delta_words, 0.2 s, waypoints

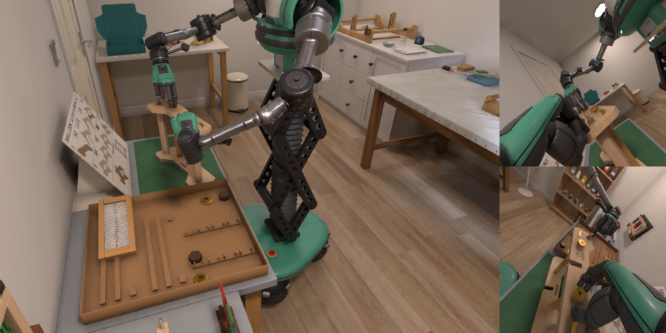R -291 499 1222, 1 100 1, 32 1 -95, 34, tips 15 22 125, 23 72 126, 6 71 125, -10 40 66, -22 39 60. L -191 512 1003, -17 68 71, 17 73 -66, 0, tips 21 -44 81, 17 -47 124, 6 -43 75, -10 -40 66, -23 -39 59. Base. Camera 750, 0 54 84, 100 0 0

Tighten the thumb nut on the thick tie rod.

R down 2 near 2 tipright 1 close 1t500500500i500499499m500500500r500500500l500500500 L right 2 down 12 near 1 tipnear 1 tipright 1t500500500i505520490m500500500r500500500l500500501
